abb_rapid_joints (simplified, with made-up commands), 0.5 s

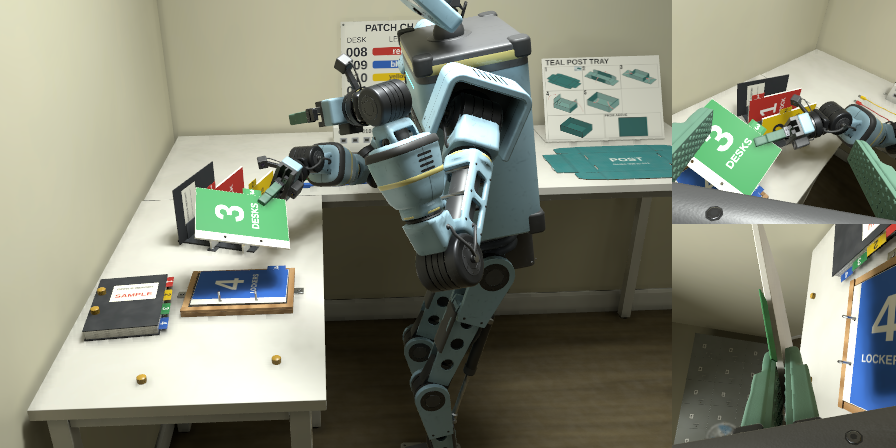R joints 36 6 -46 103 -142 36 50, 463 134 1034, 48 86 -17, 33 -36 -87, 5. L joints 29 51 34 136 -71 83 -7, 322 286 1284, 54 -78 -32, -83 -55 -5, 110. Torso joints 508. Base. Camera 317 1637 1692, -1 -90 -43, -100 3 -2
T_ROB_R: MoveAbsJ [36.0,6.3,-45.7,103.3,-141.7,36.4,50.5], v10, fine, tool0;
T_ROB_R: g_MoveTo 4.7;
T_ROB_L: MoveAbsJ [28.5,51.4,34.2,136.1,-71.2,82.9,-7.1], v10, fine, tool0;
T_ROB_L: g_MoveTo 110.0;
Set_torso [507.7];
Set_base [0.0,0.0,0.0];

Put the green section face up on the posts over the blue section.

T_ROB_R: MoveAbsJ [26.1,-5.2,-42.0,90.3,-149.2,27.9,55.9], v200, fine, tool0;
T_ROB_R: g_MoveTo 0.0;
T_ROB_L: MoveAbsJ [28.5,51.3,34.1,136.1,-71.2,82.9,-7.1], v10, fine, tool0;
Set_base [0.0,0.1,0.0];
